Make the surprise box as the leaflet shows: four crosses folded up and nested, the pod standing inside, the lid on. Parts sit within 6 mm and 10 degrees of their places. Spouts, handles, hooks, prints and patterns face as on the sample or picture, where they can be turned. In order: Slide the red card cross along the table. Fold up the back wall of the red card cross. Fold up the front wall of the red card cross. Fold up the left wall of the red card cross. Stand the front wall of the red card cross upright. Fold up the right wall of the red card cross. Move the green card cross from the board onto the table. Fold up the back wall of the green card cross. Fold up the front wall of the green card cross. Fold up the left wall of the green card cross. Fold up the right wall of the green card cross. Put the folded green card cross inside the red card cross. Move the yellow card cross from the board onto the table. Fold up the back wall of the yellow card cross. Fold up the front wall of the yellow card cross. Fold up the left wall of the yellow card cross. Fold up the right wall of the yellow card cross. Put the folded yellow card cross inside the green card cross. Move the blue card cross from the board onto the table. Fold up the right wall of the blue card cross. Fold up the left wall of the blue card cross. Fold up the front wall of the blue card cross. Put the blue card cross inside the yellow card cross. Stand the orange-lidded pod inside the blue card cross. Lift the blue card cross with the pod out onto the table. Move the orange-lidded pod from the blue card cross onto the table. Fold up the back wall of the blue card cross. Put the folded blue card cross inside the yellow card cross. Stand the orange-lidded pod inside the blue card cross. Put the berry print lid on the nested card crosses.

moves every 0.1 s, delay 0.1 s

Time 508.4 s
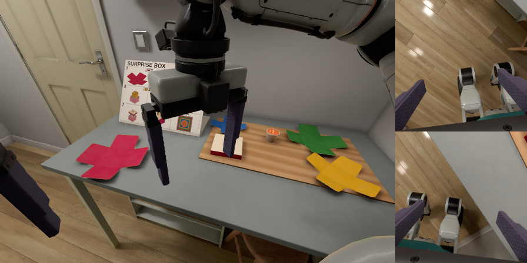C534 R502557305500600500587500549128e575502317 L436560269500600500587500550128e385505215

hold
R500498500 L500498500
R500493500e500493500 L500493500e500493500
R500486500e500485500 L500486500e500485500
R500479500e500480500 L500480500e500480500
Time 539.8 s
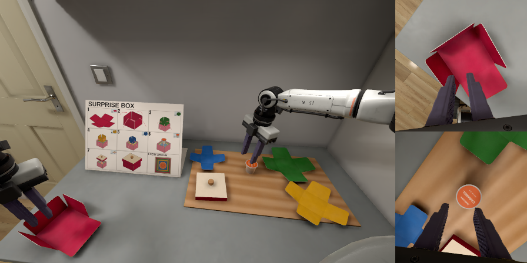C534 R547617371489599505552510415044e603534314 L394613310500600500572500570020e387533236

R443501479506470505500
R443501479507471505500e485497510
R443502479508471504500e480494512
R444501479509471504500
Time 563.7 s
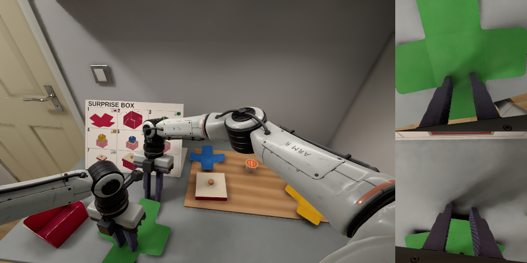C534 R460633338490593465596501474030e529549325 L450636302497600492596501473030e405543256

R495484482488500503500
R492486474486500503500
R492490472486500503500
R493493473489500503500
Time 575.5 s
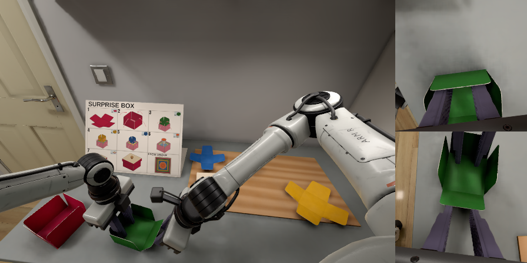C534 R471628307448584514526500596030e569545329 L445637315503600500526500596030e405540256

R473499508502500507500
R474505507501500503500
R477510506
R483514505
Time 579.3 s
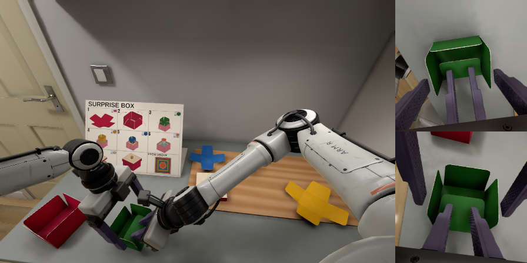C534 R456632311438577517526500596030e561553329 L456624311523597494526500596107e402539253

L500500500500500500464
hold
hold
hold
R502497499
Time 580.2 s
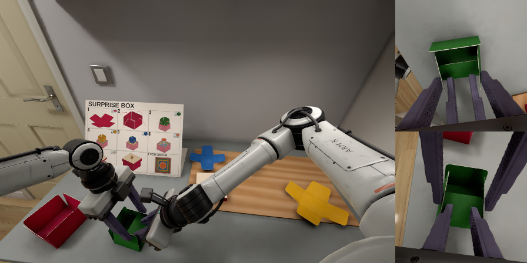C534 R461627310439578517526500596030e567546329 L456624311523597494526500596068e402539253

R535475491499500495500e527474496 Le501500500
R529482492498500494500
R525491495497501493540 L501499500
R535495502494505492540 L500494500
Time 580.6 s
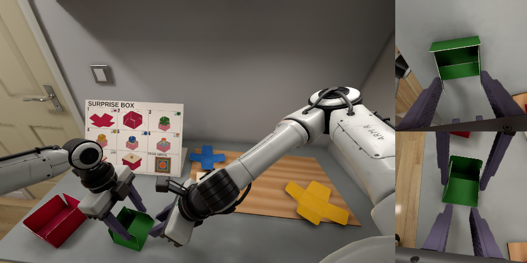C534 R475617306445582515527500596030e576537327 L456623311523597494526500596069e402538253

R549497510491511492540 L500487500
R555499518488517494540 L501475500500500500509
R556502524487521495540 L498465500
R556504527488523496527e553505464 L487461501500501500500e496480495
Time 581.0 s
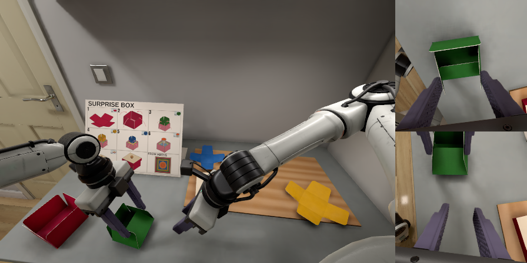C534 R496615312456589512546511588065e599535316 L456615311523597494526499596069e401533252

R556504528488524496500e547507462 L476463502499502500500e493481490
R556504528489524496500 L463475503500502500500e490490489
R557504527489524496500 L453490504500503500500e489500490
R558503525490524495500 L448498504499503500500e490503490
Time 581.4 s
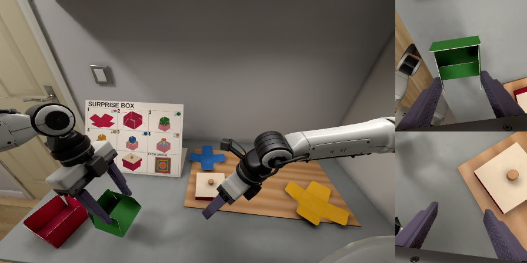C534 R521617323464593509574522563081e618540299 L443602312523597494529499596069e396529247

R559503522491524495500 L448500504500503500500
R560504519491524495500 L448501504500503501500
R561504516491525494500 L448501504500503501500
R561504516492525494500e511510474 L449501504500503501500
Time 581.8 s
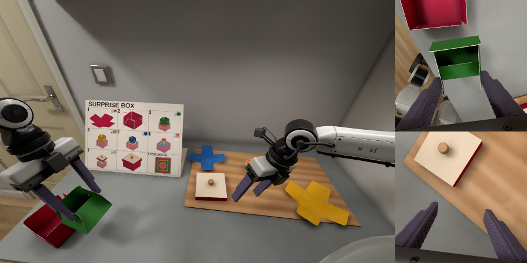C534 R547619332473596506593524528081e627545284 L420602314523597492533500594069e394532245

R561504516493525494500e508510478 L452501504500503501500
R561503516494525494500e506507482 L459500504
R561503516495525494500e504504486 L467500503500502501500
R562504515495525493500e503501490 L478500501
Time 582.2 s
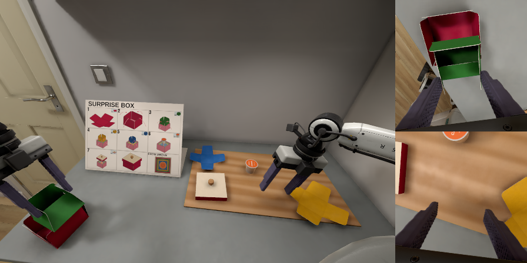C534 R571620338481598504598519494081e629548276 L402602316523597491536500593069e395534247

R562503516495525493500e501501496 L487500501
R561503516496525494500 L494500501
R559503515497525494500
R554503514497523493500
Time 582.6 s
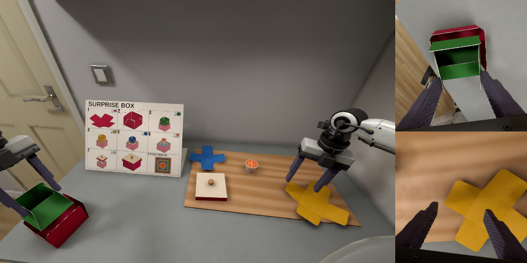C534 R601622345492600502587508452081e630548273 L395602316522597491538500593069e398535249

R547503512498520494500e498498507 L500500500
R533502509499514495500e498502506
R520501506500508497500e499500503
R509500504
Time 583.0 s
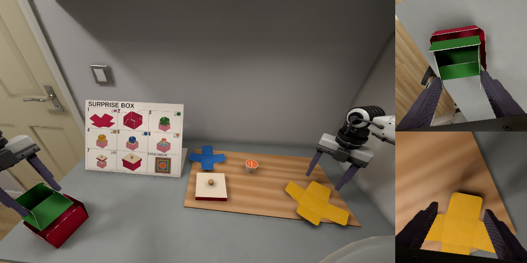C534 R619623349499600499572501430081e630548276 L395602316522597491538500593069e398535249

hold
R500500500500500499500
hold
hold
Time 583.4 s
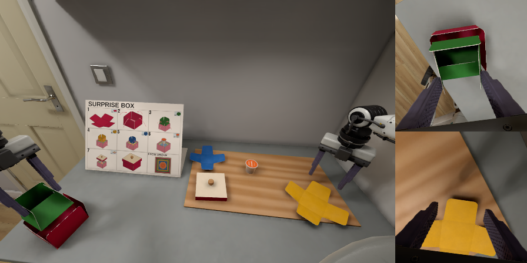C534 R620623350500600500570500429081e630548276 L395602316522597491538500593069e398535249

R500505500 L501505500
R501511500 L502511500
R501517500 L502519500
R501521499 L501526500
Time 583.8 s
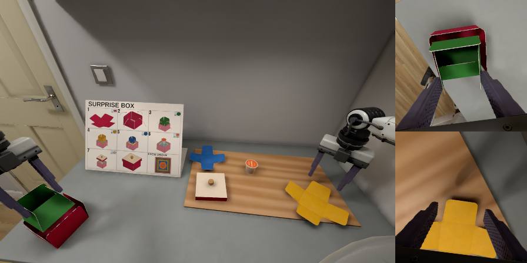C534 R620626350500600500571500429081e629547277 L396605316522597491538500593069e397537249

R501520500 L501530500
R500516500 L500529500
R500510500 L500525500
R500506500 L500521500
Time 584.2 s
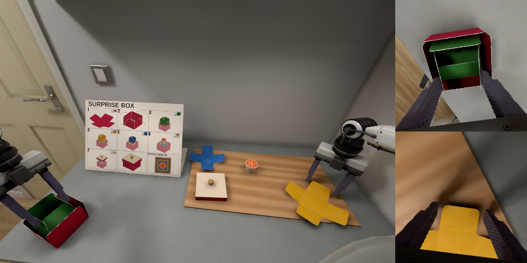C534 R621634350500600499571500429081e629547278 L396618316523597490538500593069e398544250

R500503500 L500514500
L500508501e502500500
hold
hold
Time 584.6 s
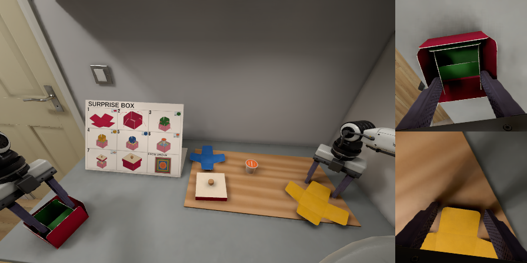C534 R621635350500600500571500429081e629547278 L396623316522597491538500593069e399545250

hold
R500500500500500500497 L500501500500500500510
L500501500500500500504
hold
hold
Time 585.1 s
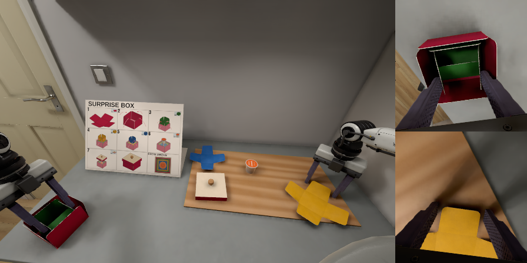C534 R621635350500600500571500429079e629547278 L396623316522597491538500593069e398545250

R500500500500500500497 L500500500
L500499500500500500497
R500500500500500500497
hold
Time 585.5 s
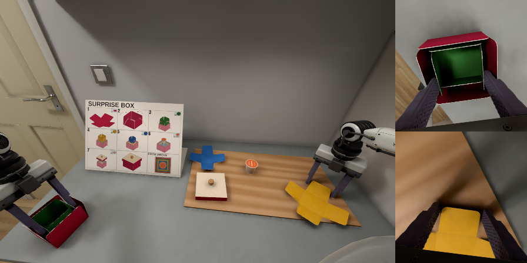C534 R621635350500600500571500429072e629547278 L396623316522597491538500593077e399545250

R500500500500500500497
hold
R500500500500500500497
hold
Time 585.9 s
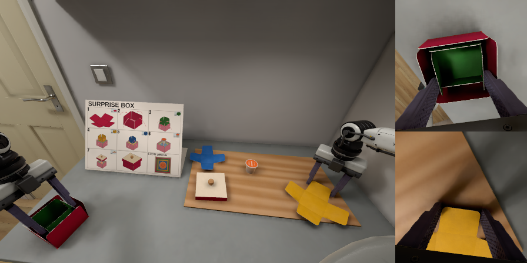C534 R621635350500600500571500429066e629547278 L396623316522597491538500593078e399545250

R500500500500500500497
hold
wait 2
R500492500
R497484500
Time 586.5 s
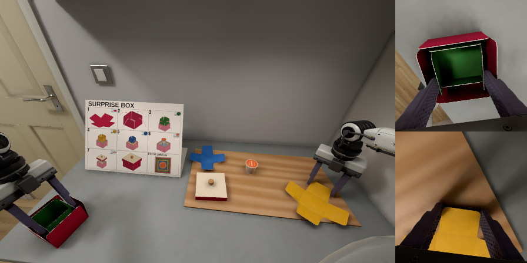C534 R621635350500600500571500429065e629547278 L396623316522597491538500593078e399545250

R485478498501499499500
R471477497501497499500e501503496 L500500500500500500505
R458485495501496499500e500503499
R448495495502495498500 L500501500500500500508
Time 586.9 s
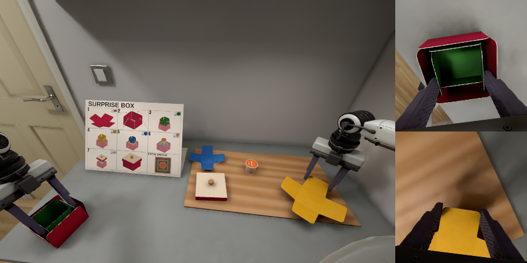C534 R612625349501600501572500431065e630547276 L396623316522597491538500593078e399545250

R444499494502495498500
R443500494502495499500
R443500494502495499500
R443500494501495499500 L500498500
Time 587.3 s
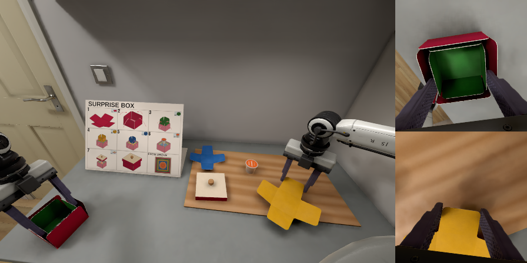C534 R584625346505600506578500438065e627544284 L396624316522597491538500593086e399545250

R443500494502494499500 L498491501
R445499494502494499500 L498484500500502500497
R452499494502496500500 L506483493502509501496
R459500495501497500500 L515486485505516501500
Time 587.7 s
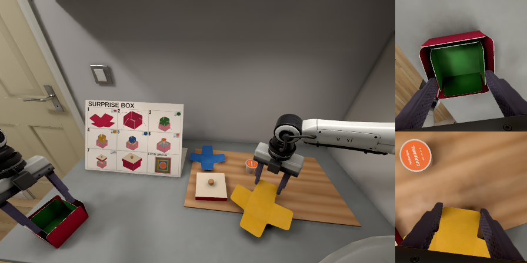C534 R560625343506599509583500444065e618541299 L397618315521597491543499590082e396541248

R461500495501496500500 L521487480506520501497
R458499495502496500500 L529493476506525501500
R455500495502496499500e465486531 L537500471506530502497e482490473
R450500495502495499500e457484533 L542502466507534503500e485490477
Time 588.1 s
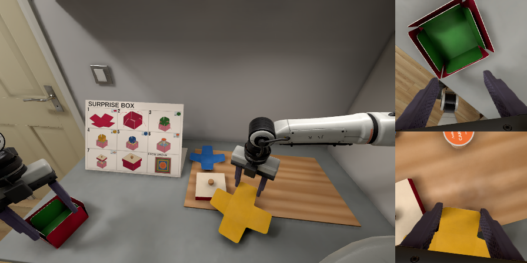C534 R541625341507599512586500449065e605537312 L409615305515599494574493567076e386536235

R446499495502495499500e452489531 L545503462507537503497e488492480
R444500493502495499500e448494528 L547504461506539503500e493494487
R443499493503495499500e446496524 L547505461505539504497
R443499493503494500500e444497519 L543508464503537504500
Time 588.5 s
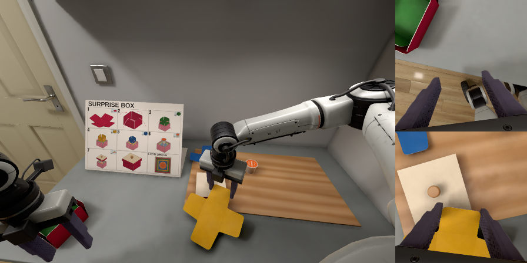C534 R516624338509598516590499456065e582533325 L429617288506600498599495514070e382532229

R443500493502494500500e444498514 L538512469502533504497
R443500493502495500500 L529513477502525503500
R443500493503495500500 L518510485501516502497
R443499493503494500500 L509505492500508501500
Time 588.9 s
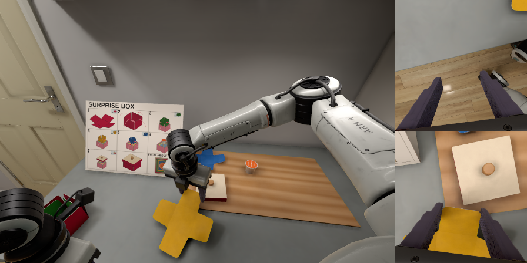C534 R491625335509598520593500463065e556535330 L441622277500600501597500475064e384534232

R443499493503494500500 L503502497499503500497
R444500492503495499500
R445502492503495499500 L500500500500499499497
R457508494506495500500
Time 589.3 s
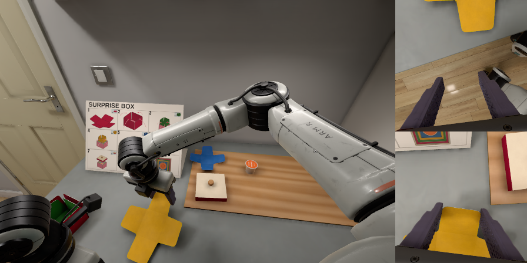C534 R469625332509597524595499470065e537536327 L442623277500600500596500473058e385534233

R475516496509497499500 L500500500500500500497
R489518498509499499500
R496513499506499499516 L500500501500500500497
R500507500503499500500
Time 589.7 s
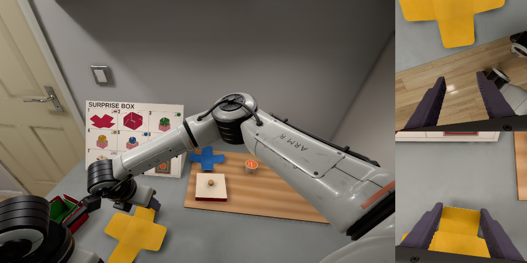C534 R459632331510593535596500473065e521541322 L442623277500600500596500473052e385534233

R500503500501500500500 L500500500500500500497
hold
L500500500500500500497
L500500500
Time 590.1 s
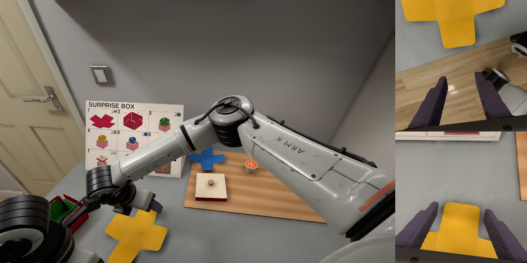C534 R459633331510592537596500473081e519542321 L442623277500600500596500473046e385534233

L500500500500500500497
hold
L500500500500500500497
hold
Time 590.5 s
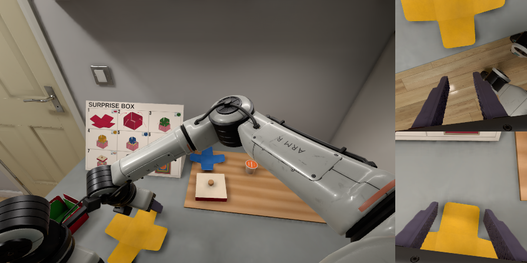C534 R459633331510592537596500473081e519542321 L442623277500600500596500473040e384534233

L500500500500500500497
hold
L500500500500500500497
hold
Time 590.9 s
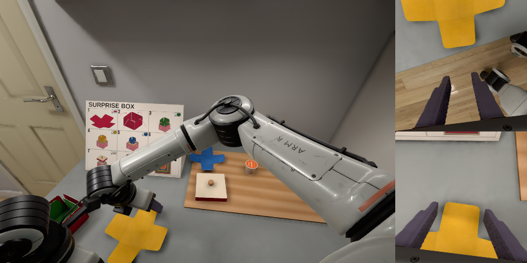C534 R459633331510592537596500473081e519542321 L442623277500600500596500473034e384534233

L500500500500500500497
hold
L500500500500500500495
R501494501498500501500 L501501504501500500500
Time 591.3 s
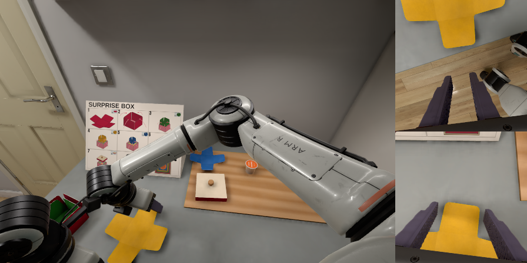C534 R459633331510592537596500473081e519542321 L442623277500600500596500473026e384534233

R501486502495500502460 L503503510503500499500
R502486506487500504460 L507505517501500499500
R503493511476500506460 L509507524496500501500
R505499515470500508500 L510508528493500502500
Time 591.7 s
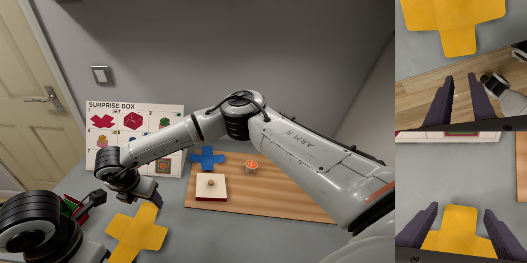C534 R460628334505598517596500473066e529541325 L445625284500600500596500473026e388536239

R505501516469501509460 L510509529493500502500
R503507512471500508500 L509509528495501502500
R502515508475500507500 L509508528496501502500
R501519503483500505500 L508511525497500501500
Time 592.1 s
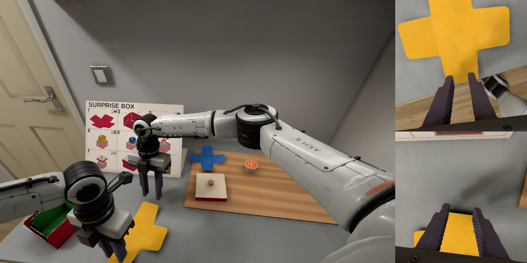C534 R461631339492596473596500472041e533552326 L449629297497599490596500472026e400540252

R500518499 L507516519498500500500
R498512494 L504517512499500501500
R497505490501500500500 L501514505
R498501492 L500511501
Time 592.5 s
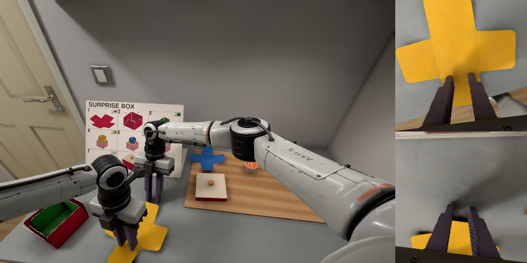C534 R461637336490594467596500472026e532556325 L451636302496599487596500472026e407545257

L499509500
R499495497497500501500 L499506500
R498488494492500502500
R496486486487500503500
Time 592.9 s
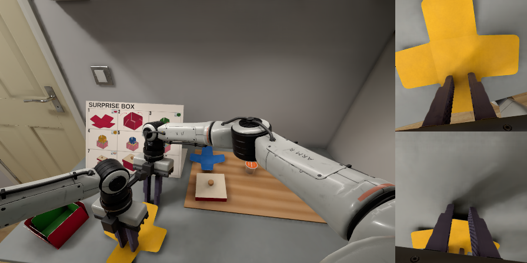C534 R460634334489592462596500472026e532556325 L451637303496599488596501472026e407546257

R493487477483500505500
R492489474483500505500
R493492475485500504500
R493496476490500503500
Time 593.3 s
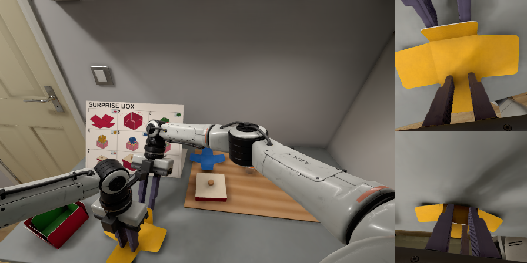C534 R457629324483579441596500472026e530560323 L451637303496599488596500472026e407546257

R493501475
R493506477499500500500
R494511481
R496514487
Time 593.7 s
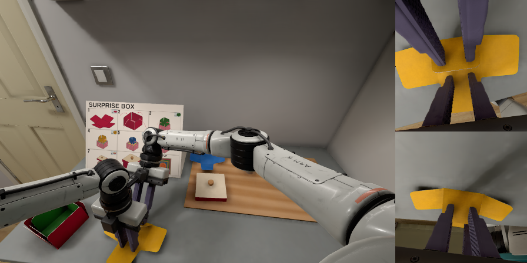C534 R454631315482577438596500472026e532562323 L451637303496599488596500472026e407546257

R498514493
R500510497
R500505500
hold
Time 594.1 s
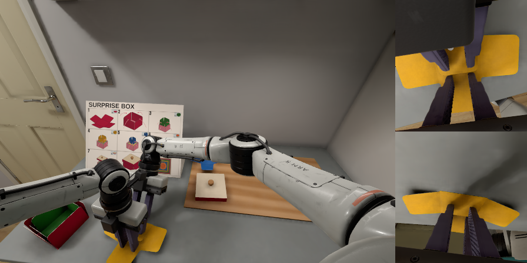C534 R453635312482576438596500472026e531565322 L451637303496599488596501472026e407546257

hold
hold
R501493505
R502482511
R505472521503500499500
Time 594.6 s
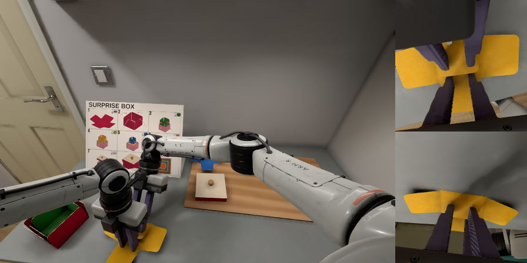C534 R454631314482577438596500472026e532563323 L451637303496599488596500472026e407546257

R507470526506499499500 L500503499
R505479519508493503500 L500498499
R502491508510486507500 L499491499
R502496504514478510500 L499481498501500499500
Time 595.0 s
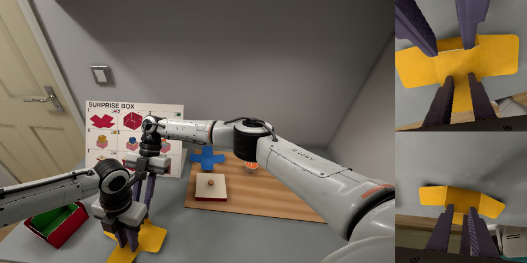C534 R456622321485583446598507483026e534556325 L451636302496599488596501472026e406545256

R502495504518470513500e506485505 L499476494504500499500e487482491
R501495503519466513500 L495483486509500497500e474482479
R501496503519466510500 L493492478514500496500
R499497501518465508500 L492497474518500495500
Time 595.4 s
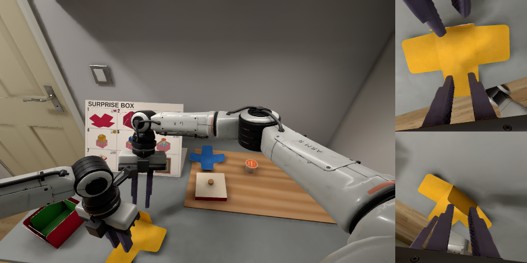C534 R457619323490593466591522536026e536549327 L449628296500600501596501472026e395538247

R499498498518464507500 L492500473518500495500
R499500496517463504500 L493502473517500495500
R499503495516464502500 L495505475516500495500
R498509494515465500500 L498513486511500496500
